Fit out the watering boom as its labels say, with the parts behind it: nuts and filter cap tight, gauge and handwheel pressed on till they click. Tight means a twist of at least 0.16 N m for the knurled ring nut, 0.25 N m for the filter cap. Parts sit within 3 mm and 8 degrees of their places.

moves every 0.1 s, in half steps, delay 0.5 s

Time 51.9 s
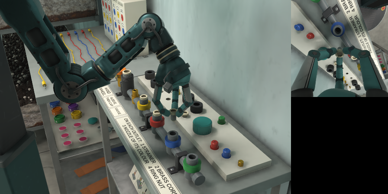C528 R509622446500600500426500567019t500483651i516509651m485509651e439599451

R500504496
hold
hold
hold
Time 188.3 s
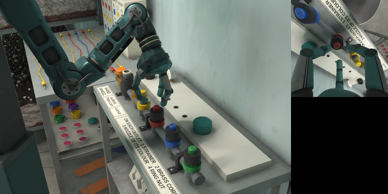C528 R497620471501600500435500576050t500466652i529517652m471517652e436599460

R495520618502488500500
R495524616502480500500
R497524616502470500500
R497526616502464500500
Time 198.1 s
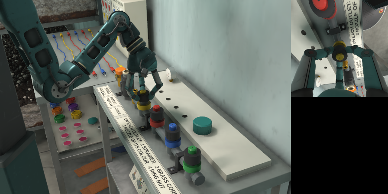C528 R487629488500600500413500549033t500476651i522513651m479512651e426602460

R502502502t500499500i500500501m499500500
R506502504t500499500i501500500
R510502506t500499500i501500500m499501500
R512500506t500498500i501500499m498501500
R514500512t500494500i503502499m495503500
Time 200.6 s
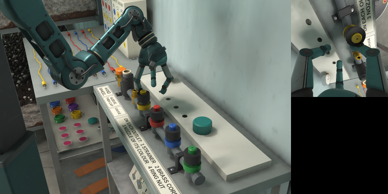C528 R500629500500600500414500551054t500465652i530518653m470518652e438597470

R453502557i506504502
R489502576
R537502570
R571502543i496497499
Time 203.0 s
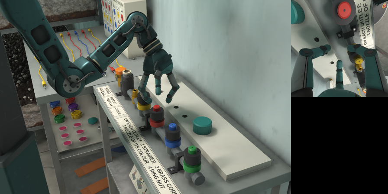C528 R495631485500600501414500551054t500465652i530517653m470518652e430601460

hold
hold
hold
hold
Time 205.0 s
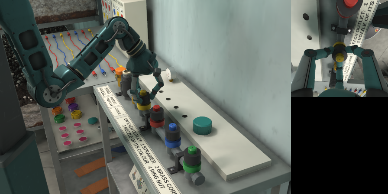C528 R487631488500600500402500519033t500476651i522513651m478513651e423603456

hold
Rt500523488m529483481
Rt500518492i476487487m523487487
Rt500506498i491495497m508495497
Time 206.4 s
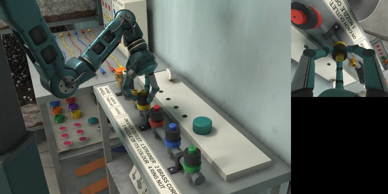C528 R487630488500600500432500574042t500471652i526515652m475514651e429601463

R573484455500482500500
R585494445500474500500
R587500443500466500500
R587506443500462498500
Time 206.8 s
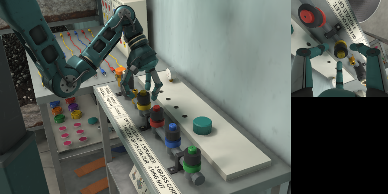C528 R489626487500600500428500570065t500458653i535520652m465520652e430600463

R587510445500462498500
R583516447500464498500
R581520449500468498500
R569528457500476498500
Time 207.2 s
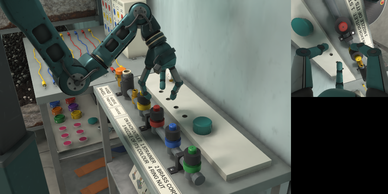C528 R506623477499600501417499556068t500458652i537521652m464521652e440598461

R550532469500482498500
R530534482
R516528490500496498500
R506520496
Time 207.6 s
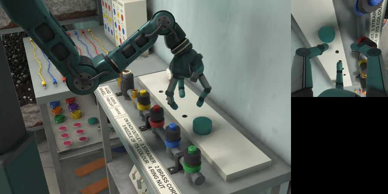C528 R521625467499600500406499535068t500458652i537521652m464521652e447596458

R502512498
hold
hold
hold
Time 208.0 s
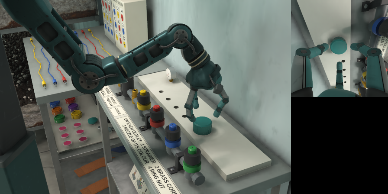C528 R531632461499600500403499525068t500458652i537521652m464521652e452593455

R500510500
R498522500
R498530500
R500528500
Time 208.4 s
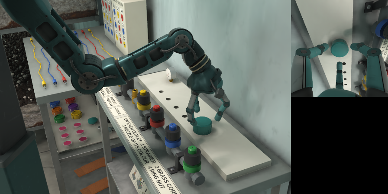C528 R532634460500600500403499525068t500458652i537521652m464521652e452593454

R500522500
R500514500
R498508500
hold
R500500500
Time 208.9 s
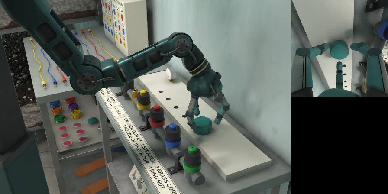C528 R532638460500600500403500525068t500458652i537521652m464521652e451594454

hold
hold
hold
Rt500505500i496498500m504498500
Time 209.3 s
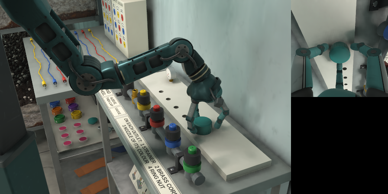C528 R531641460500600500403499525068t500458652i537521652m464521652e450594454

hold
Rt500505500i496498500m504498500
Rt500504500i496498500m504498500
Rt500504500i496498500m504498500
Rt500503499i495497499m505497499
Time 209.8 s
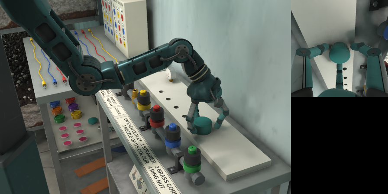C528 R532641460500600500403500525066t500459652i536521652m464521652e450594454

Rt500512497i484491495m515491495
Rt500521492i473484487m527485487
R498494500t500524490i470483484m530483484
R496484502500498500500t500521492i473485487m526485488
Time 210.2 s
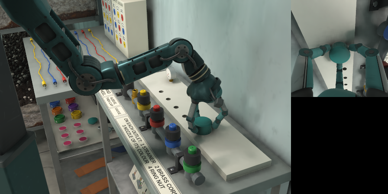C528 R532641460500600500403500525054t500465652i531518653m469518652e450594454

R490472512500494500500t500519493i476486489m523487490
R476460528500490500500t500517494i477487490m522487491
R459456548500484500500i478487491m521488491
R443456565500476500500t500516494i479488491m520488492
R431460579500470500500
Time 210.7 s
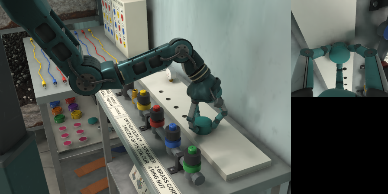C528 R531640460500600500403500525050t500467652i529517652m471517651e450594454

R425464585500466500500i480488491m519489492
R423470585500462502500
R423474585500460502500i480488491m520488492
R425476587500460502500
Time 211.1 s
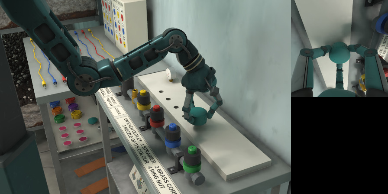C528 R525632467500600500401500516050t500467652i529517652m471517652e446596456

R425476587500460502500
R423478589502462502500
R421480589502464500500
R423480587500466500500
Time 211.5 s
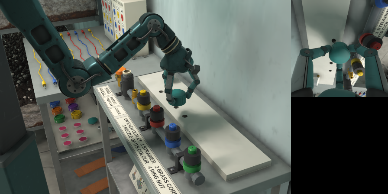C528 R512626482501600500400501494050t500467652i529517652m471517652e439598459

R425480585500466502500
R431484579502470502500
R441490569502476502500
R453494553500484502500
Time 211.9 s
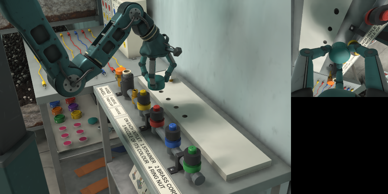C528 R494621502500600500407500464050t500467652i529517652m471517652e432600464

R468498538
R478500524502498500500
R488504514
Ri480487491
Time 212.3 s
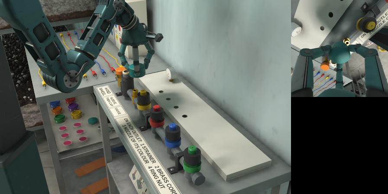C528 R479617519501600500418500443050t500467652i529517652m471517652e429599470

hold
hold
R500506500
R500512500
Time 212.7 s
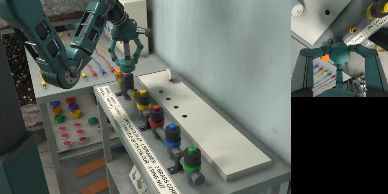C528 R472617526500600500421500439050t500467652i529517652m471517652e428599472

R500520500i480487491
R500524500i480487491m519488492
R500526500i480487491m519488492
R500526500i480487491m519488492
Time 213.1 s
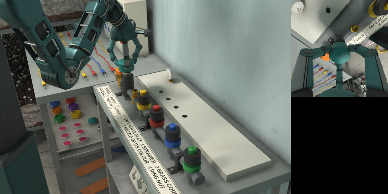C528 R472618527500600500421500439050t500467652i529517652m471517652e428599472

R500520500i480487491m520488492
R500512500i480487491
R500506500500502500500i480486491
R500506500500512500500i479486491m520488492
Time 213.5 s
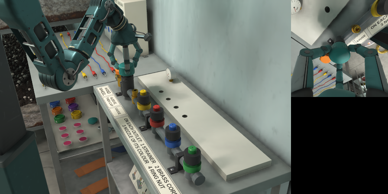C528 R472622527500600500421500439050t500467652i529517652m471517652e426600470

R500506500498548502500t500517494i479486490m521487491
R500506500498584502500i479486490m521487491
R500506500500602500500i479486491m521487491
R498506500500600500500t500518494i478486490m521487491
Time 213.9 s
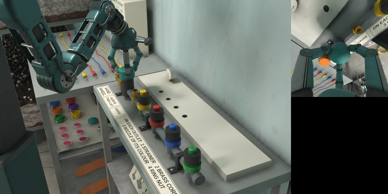C528 R472625527500600500420501440050t500467652i529517652m471517652e426600469

R500504500498566500500i478485490m521487491
Ri478485491m521487491
Ri478485490m521487491
Ri479485490m521487491
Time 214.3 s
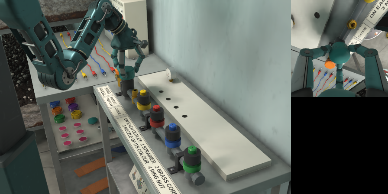C528 R472625527500600500403500475050t500467652i529517652m471517651e426599471

Rt500513496i484489494m516490494
R500504498t500505499i494496499m506496499
R500502496t500499500i501500500m499500500
R502500494t500499500
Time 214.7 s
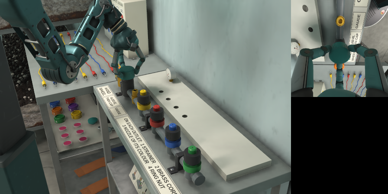C528 R472625527500600500401500512050t500467652i529517652m471517651e427597477

R504498490t500498500i501501500m499501500
R504494488t500498500i502501500m499500500
R510494486t500494500i505503500m497502500
R542496485t500494500i506503500m497502499
R572498477t500495500m499501499
R569498443
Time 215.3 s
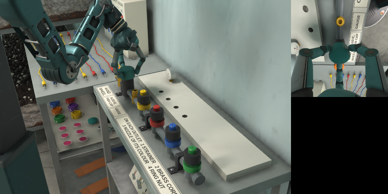C528 R472624526500600500401500512056t500465652i531518652m467519652e427597477

R535500412m507496499
R471500410500500500500m509495499
R413500439t500499501m508495500
R396502503
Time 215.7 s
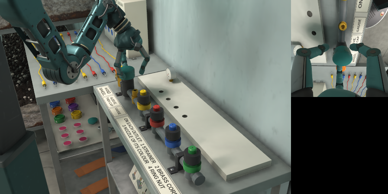C528 R479624523500600500401500512073t500458652i536521652m456525653e430597476

R421504563m497502501
R481504594m495503501
R537504588m494504501
R581502549m494503502
